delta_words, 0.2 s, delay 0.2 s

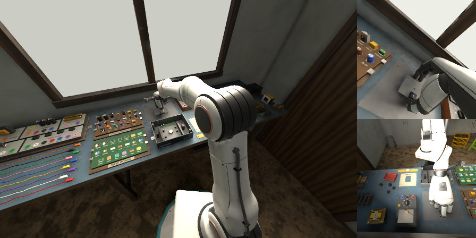R -132 577 665, -1 100 5, -36 -5 93, 77, tips 22 17 177, 34 115 178, 8 115 178, -14 57 94, -30 55 85. Base. Head 4 45. Camera 606, 0 71 70, 100 0 0

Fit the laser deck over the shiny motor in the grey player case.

R right 1 down 4 close 6t499505500i500495500m500495500r500500500l500500500 B500500500 E500500
